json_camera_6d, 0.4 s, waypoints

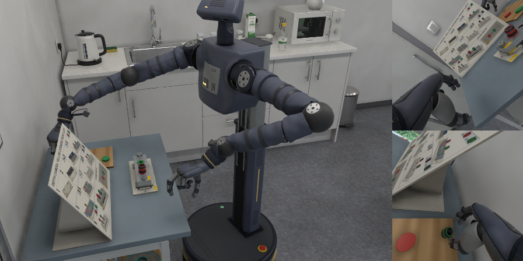R -581 102 1558, 1 89 46, -34 44 -83, 39, tips 15 20 124, 24 74 125, 7 74 125, -10 40 66, -21 39 59. L -46 216 1234, -23 95 23, 95 17 24, 66, tips 15 -6 125, 24 -87 125, 7 -87 125, -10 -40 66, -21 -39 59. Base. Camera 897, -2 -88 -48
{"right": {"position": [-0.581, 0.102, 1.558], "rotation": [0.940, 0.150, -0.306, -0.340, 0.439, -0.832], "gripper": 0.039, "thumb": [0.015, 0.020, 0.124], "index": [0.024, 0.074, 0.125], "middle": [0.007, 0.074, 0.125], "ring": [-0.010, 0.040, 0.066], "little": [-0.021, 0.039, 0.059]}, "left": {"position": [-0.046, 0.216, 1.234], "rotation": [-0.191, -0.271, 0.943, 0.955, 0.173, 0.243], "gripper": 0.066, "thumb": [0.015, -0.006, 0.125], "index": [0.024, -0.087, 0.125], "middle": [0.007, -0.087, 0.125], "ring": [-0.010, -0.040, 0.066], "little": [-0.021, -0.039, 0.059]}, "base": [0.000, 0.000, 0.000]}

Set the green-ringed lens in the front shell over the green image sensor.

{"right": {"position": [-0.581, 0.139, 1.577], "rotation": [0.938, 0.147, -0.314, -0.346, 0.453, -0.821], "gripper": 0.039, "thumb": [0.015, 0.020, 0.124], "index": [0.024, 0.074, 0.125], "middle": [0.007, 0.074, 0.125], "ring": [-0.010, 0.040, 0.065], "little": [-0.021, 0.039, 0.059]}, "left": {"position": [-0.046, 0.216, 1.234], "rotation": [-0.191, -0.271, 0.943, 0.954, 0.173, 0.243], "gripper": 0.066, "thumb": [0.015, -0.006, 0.125], "index": [0.024, -0.086, 0.125], "middle": [0.007, -0.087, 0.125], "ring": [-0.010, -0.040, 0.066], "little": [-0.021, -0.039, 0.059]}, "base": [0.000, 0.000, 0.000]}
